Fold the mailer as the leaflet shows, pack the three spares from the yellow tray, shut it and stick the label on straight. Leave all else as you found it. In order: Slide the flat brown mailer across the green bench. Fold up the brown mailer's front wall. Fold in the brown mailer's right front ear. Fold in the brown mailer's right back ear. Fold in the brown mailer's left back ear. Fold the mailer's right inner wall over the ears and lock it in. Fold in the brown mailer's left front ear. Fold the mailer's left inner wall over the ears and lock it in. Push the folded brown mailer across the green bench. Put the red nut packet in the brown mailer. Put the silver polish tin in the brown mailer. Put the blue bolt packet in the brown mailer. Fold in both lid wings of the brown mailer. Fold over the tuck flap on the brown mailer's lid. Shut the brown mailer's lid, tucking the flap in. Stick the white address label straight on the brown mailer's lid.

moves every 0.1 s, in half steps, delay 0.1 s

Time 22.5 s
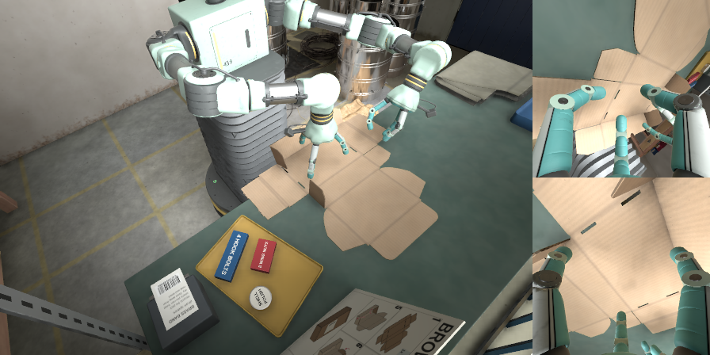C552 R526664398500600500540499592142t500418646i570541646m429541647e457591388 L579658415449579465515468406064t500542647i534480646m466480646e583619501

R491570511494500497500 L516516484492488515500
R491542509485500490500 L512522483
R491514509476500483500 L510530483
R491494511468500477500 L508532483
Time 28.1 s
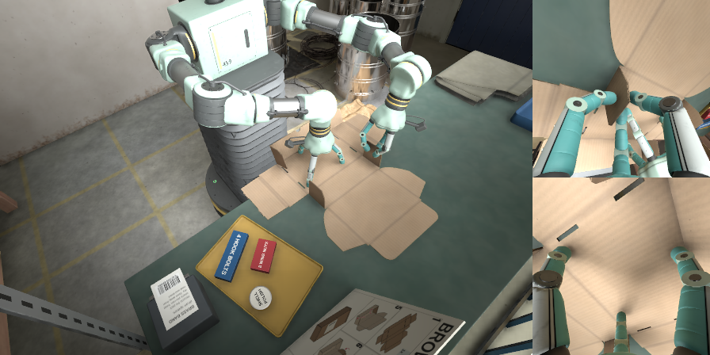C552 R526674399500600500540500592142t500417646i572541646m429541646e458598388 L569662401479596484513487402021t500520646i515491647m485491646e573610479

R496534502 L500504504514500481500t500495500i496502500m504502500
R496536502 L500504504512500483500t500495500i495503500m505503500
Rt500511504i495496502m501496501 L500506504512500483500t500494500i495503500m505503500
L500506502510500485500t500495500i495503500m505503500
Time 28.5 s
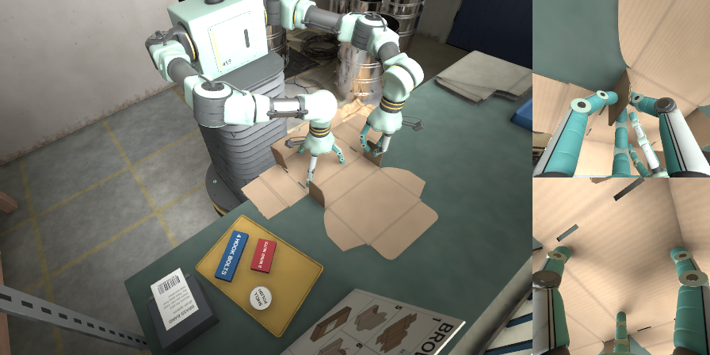C552 R526674399500600500540500592142t500417646i572541647m429541646e458598389 L569663402489599492512493401011t500514647i511493647m489493647e572607476

L500506502507500491500t500495500i494503500m505503500
L500506500t500494499i499501499m501500499
R496536502t500512504 Lt500494499
Ri494496502 Lt500494497i491505495m508504496
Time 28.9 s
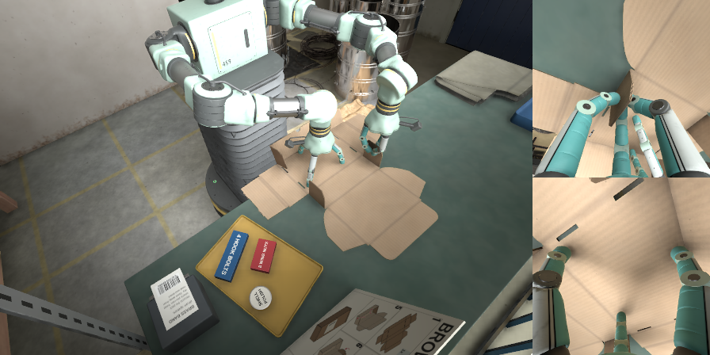C552 R526674399500600500540500592142t500417646i572541646m429541646e458598389 L569664402495600495512496401004t500509647i510495648m491496647e571607475

Rm501495502 Lt500485491i477513485m521512487
Ri494496503 Lt500477484i466519473m531518475
Rt500513504 Lt500474481i464521468m533518470
Ri493496503 L498500500
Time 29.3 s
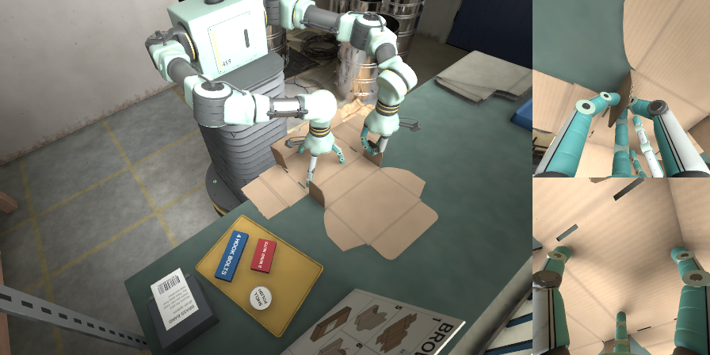C552 R526674399500600500540500592142t500417646i572541646m429541647e458598388 L569664402495600495512496401000t500507646i508496647m495498646e571607475

Ri493496503 L491492509498500496500
Rt500514505 L484486518497500492500m531517471
L477482528493502491500e524504535
L472482533491500493500
